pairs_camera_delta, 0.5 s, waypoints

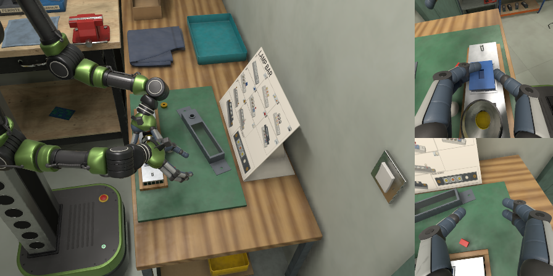R -70 86 1163, 80 33 51, 11 74 -66, 65, tips 0 -42 146, 12 40 147, -12 41 147. L -203 60 1271, 19 98 -9, -98 19 7, 27, tips 0 24 145, 12 -13 144, -12 -28 147. Base. Camera 1058, 3 -67 -74

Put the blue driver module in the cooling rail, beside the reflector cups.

R: position x=+0 y=+0 z=+0 grip=-27 thumb thumb_x=+0 thumb_y=+16 thumb_z=-1 index index_x=+0 index_y=-15 index_z=-1 middle middle_x=+0 middle_y=-15 middle_z=-1 | L: position x=+0 y=-1 z=-1 rotation rx=+0.3 ry=+0.2 rz=-0.9 grip=+9 thumb thumb_x=+0 thumb_y=+5 thumb_z=+0 index index_x=+0 index_y=-5 index_z=+0 middle middle_x=+0 middle_y=-5 middle_z=+0 | base forward=+0 left=+0 turn_left=+0.0
